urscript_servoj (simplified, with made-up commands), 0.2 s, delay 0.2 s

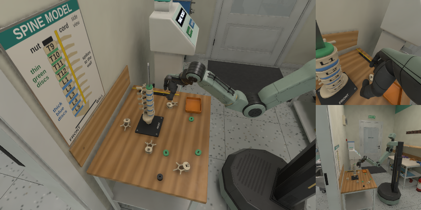R joints -32 36 91 -31 -98 69, 714 282 192, 22 25 -94, 73 -69 -1, 31, tips 22 22 131, 21 91 132, 8 52 89, -13 49 80. Torso joints 538. Base. Camera 319 886 825, 43 -57 -71, -80 -59 -1
servoj([-0.5520, 0.6333, 1.5903, -0.5347, -1.7096, 1.2096])
rq_move(187)
set_thumb([0.022, 0.022, 0.131])
set_index([0.021, 0.091, 0.132])
set_middle([0.008, 0.052, 0.089])
set_ring([-0.013, 0.049, 0.080])
set_torso([0.538])
set_base([0.000, 0.000, 0.0000])

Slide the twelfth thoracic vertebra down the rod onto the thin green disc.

servoj([-0.4308, 0.5014, 1.5949, -0.4102, -1.5328, 0.9176])
set_thumb([0.021, 0.022, 0.131])
set_index([0.022, 0.091, 0.133])
set_ring([-0.013, 0.049, 0.079])
set_base([0.000, 0.000, -0.0001])
